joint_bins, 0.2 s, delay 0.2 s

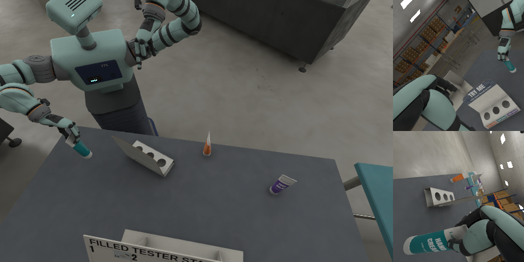R joints 109 80 -75 120 103 -56 19, 522 -126 166, 36 -5 -93, 43 89 12, 4, tips 13 31 104, 17 47 105, 4 48 105. L joints 130 83 -64 92 146 -99 41, 479 204 393, 11 -9 -99, -76 64 -14, 61, tips 13 11 103, 13 -89 104, 5 -36 62. Torso joints 168. Base. Camera 1014 144 735, -52 24 -82, 38 92 3

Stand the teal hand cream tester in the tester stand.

148 115 117 134 122 101 187 0 128 128 128 128 128 128 128 128 128 127 128 128 128 128 128 128 191 128 128 128 128 128 128 128 128 128 128 128 128 128
